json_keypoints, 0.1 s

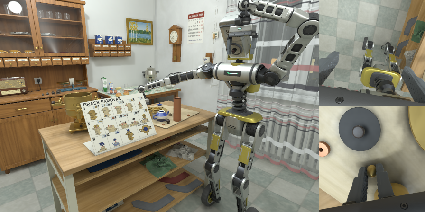R 369 -657 32, 0 0 -100, -95 32 0, 16. L 308 147 528, 0 0 -100, 0 -100 0, 110. Base. Camera 1223 655 524, -60 -75 -27, -78 62 -1
{"right": {"points": [369.3, -656.6, 152.2, 386.2, -662.6, 32.2, 352.0, -651.2, 32.2]}, "left": {"points": [307.8, 147.3, 647.9, 307.7, 82.4, 527.8, 307.7, 212.4, 527.9]}, "base": [0.0, 0.0, 0.000]}

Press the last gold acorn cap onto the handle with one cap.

{"right": {"points": [368.9, -656.2, 186.6, 378.2, -659.4, 66.6, 359.2, -653.0, 66.6]}, "left": {"points": [307.5, 147.6, 648.0, 307.4, 82.6, 528.0, 307.4, 212.6, 528.1]}}
